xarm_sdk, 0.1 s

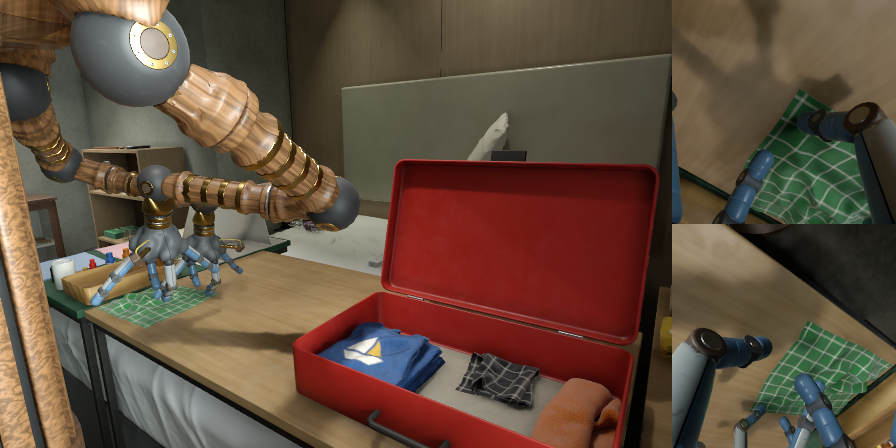R 306 226 113, 3 25 -97, 15 96 25, 40, tips 0 -30 179, 146 0 157, 0 30 179, -146 0 158. L 508 367 25, 0 22 -97, -3 -97 -22, 42, tips 0 32 179, 140 0 163, 0 -30 178, -146 0 157. Base. Camera -184 -768 502, 75 63 -23, 64 -77 -4
right.set_servo_cartesian([305.7, 225.8, 112.9, 165.6, -0.2, 171.1])
right.set_gripper_position(174)
right.move_thumb(0.0, -29.9, 179.0)
right.move_index(146.2, -0.1, 157.1)
right.move_middle(-0.2, 29.7, 178.8)
right.move_ring(-146.1, 0.0, 157.5)
left.set_servo_cartesian([508.2, 366.7, 25.2, -167.2, 0.7, -1.9])
left.set_gripper_position(182)
left.move_thumb(0.0, 31.8, 178.8)
left.move_index(140.0, -0.1, 162.8)
left.move_middle(0.0, -29.5, 178.4)
left.move_ring(-146.1, 0.0, 157.3)
base.move(0.0, 0.0, 0.0)

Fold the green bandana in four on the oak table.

right.set_servo_cartesian([303.6, 244.5, 107.1, 166.4, -0.2, 171.1])
right.set_gripper_position(173)
right.move_thumb(0.0, -29.3, 178.9)
right.move_index(146.1, -0.1, 157.2)
right.move_middle(-0.2, 29.9, 178.8)
right.move_ring(-145.8, 0.0, 157.5)
left.set_servo_cartesian([506.4, 367.0, 18.0, -170.4, -0.3, -0.4])
left.set_gripper_position(241)
left.move_thumb(0.0, 44.9, 183.9)
left.move_index(145.6, -0.1, 157.2)
left.move_middle(0.0, -29.9, 178.6)
left.move_ring(-145.9, 0.0, 157.9)
